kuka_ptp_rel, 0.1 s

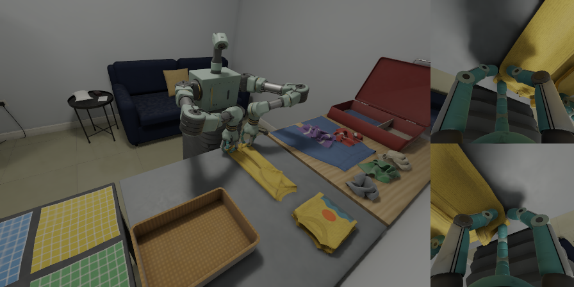R joints 95 24 -104 134 -123 94 53, 325 -71 818, 0 1 -100, -87 -49 -1, 21, tips 0 -18 147, 16 9 147, -17 11 146. L joints 98 25 -107 133 -121 89 51, 331 78 818, 0 -1 -100, 86 -51 1, 21, tips 0 17 147, 15 -9 147, -18 -11 147. Torso joints 265. Base. Camera 946 -623 1492, -64 47 -61, 54 84 8

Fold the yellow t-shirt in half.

R: PTP_REL {A1 0.02, A2 0.05, A3 -0.02, A4 -0.32, A5 0.10, A6 -0.07, A7 -0.35}
R: GRIP(12.8)
R: SET_thumb({thumb_x 0.0, thumb_y 1.7, thumb_z 0.0})
R: SET_index({index_x -1.8, index_y -0.8, index_z 0.1})
R: SET_middle({middle_x 1.0, middle_y -1.1, middle_z 0.4})
L: PTP_REL {A1 0.03, A2 -0.01, A3 0.01, A4 -0.40, A5 0.17, A6 -0.04, A7 -0.39}
L: GRIP(11.1)
L: SET_thumb({thumb_x 0.0, thumb_y -2.2, thumb_z 0.1})
L: SET_index({index_x -1.4, index_y 0.8, index_z 0.1})
L: SET_middle({middle_x 1.0, middle_y 0.5, middle_z 0.2})
